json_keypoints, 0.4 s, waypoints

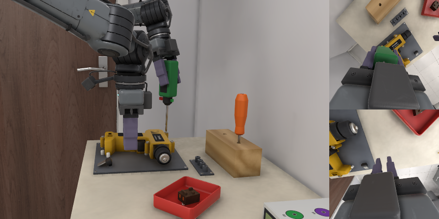R 173 -213 90, 0 0 -100, 0 -100 0, 18. L 308 26 204, 21 -27 -94, -77 -64 1, 46. Base. Camera 126 -878 297, 18 96 -19, 98 -18 2
{"right": {"points": [173.1, -213.2, 210.3, 173.4, -193.9, 90.3, 173.4, -232.1, 90.3]}, "left": {"points": [283.6, 58.3, 316.7, 282.9, 5.1, 204.1, 333.8, 47.4, 203.3]}, "base": [0.0, 0.0, 0.000]}

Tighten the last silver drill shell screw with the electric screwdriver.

{"right": {"points": [172.8, -213.5, 210.1, 173.1, -194.1, 90.1, 173.1, -232.3, 90.1]}, "left": {"points": [282.4, 59.0, 309.4, 285.8, 9.3, 196.6, 329.5, 45.6, 196.3]}, "base": [-0.1, 0.0, 0.000]}
